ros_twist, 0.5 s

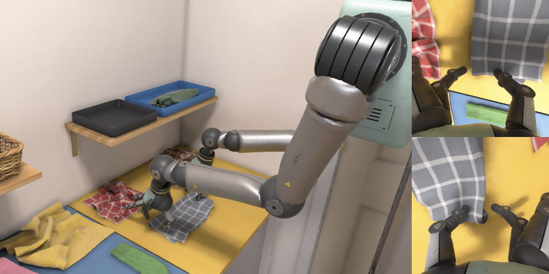R 565 -76 832, 21 9 -97, 98 -8 20, 40, tips 0 -30 145, 23 103 129, 0 28 146, -23 102 129. L 563 139 831, 21 -13 -97, -98 -5 -20, 50, tips 0 35 145, 23 -102 129, 0 -33 147, -23 -102 129. Base. Camera -24 854 1549, 47 -79 -41, -84 -54 8

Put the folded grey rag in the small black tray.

right_twist: {linear: {x: -0.002, y: -0.002, z: 0.019}, angular: {x: 0.00, y: 0.00, z: 0.00}}
right_gripper: {position: 0.040}
right_thumb: {thumb_x: 0.000, thumb_y: 0.000, thumb_z: 0.000}
right_index: {index_x: 0.000, index_y: 0.000, index_z: 0.000}
right_middle: {middle_x: 0.000, middle_y: 0.000, middle_z: 0.000}
right_ring: {ring_x: 0.000, ring_y: 0.000, ring_z: 0.000}
left_twist: {linear: {x: -0.002, y: 0.001, z: 0.022}, angular: {x: 0.00, y: 0.00, z: 0.00}}
left_gripper: {position: 0.050}
left_thumb: {thumb_x: 0.000, thumb_y: 0.000, thumb_z: 0.000}
left_index: {index_x: 0.000, index_y: 0.000, index_z: 0.000}
left_middle: {middle_x: 0.000, middle_y: 0.000, middle_z: 0.000}
left_ring: {ring_x: 0.000, ring_y: 0.000, ring_z: 0.000}
cmd_vel: {linear: {x: 0.000, y: 0.000}, angular: {z: 0.000}}
